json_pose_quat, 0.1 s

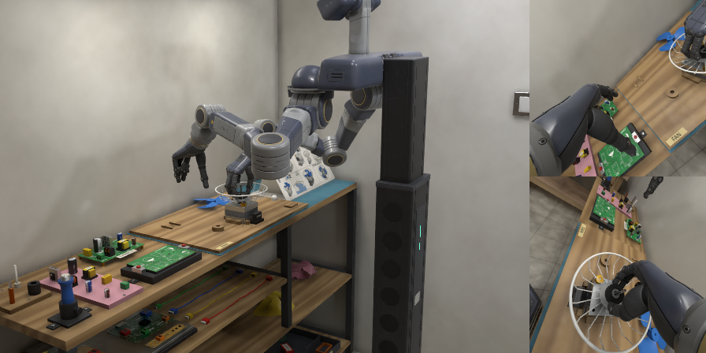R 435 48 930, 0 -1 -100, 35 94 -1, 36, tips 14 22 124, 24 73 125, 6 73 125, -10 40 66, -21 39 59. L 409 335 1040, 0 -1 -100, -98 22 0, 96, tips 15 12 123, 24 -106 124, 6 -106 125, -10 -40 66, -21 -39 59. Base. Camera -680 1646 1476, 52 -82 -24, -84 -53 -2
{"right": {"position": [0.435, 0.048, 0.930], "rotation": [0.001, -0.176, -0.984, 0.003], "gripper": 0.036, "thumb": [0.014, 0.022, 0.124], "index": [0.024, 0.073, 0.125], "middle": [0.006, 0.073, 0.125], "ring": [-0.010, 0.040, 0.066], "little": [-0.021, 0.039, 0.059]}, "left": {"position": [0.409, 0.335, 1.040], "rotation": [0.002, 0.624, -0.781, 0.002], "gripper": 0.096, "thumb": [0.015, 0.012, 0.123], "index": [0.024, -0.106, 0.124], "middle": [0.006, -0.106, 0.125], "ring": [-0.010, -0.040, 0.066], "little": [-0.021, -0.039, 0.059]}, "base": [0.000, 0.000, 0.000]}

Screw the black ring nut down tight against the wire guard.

{"right": {"rotation": [0.002, -0.389, -0.921, 0.003], "gripper": 0.020, "thumb": [0.017, 0.043, 0.119], "index": [0.022, 0.061, 0.123], "middle": [0.006, 0.062, 0.122], "ring": [-0.010, 0.040, 0.063], "little": [-0.020, 0.039, 0.056]}, "left": {"middle": [0.006, -0.106, 0.126]}}
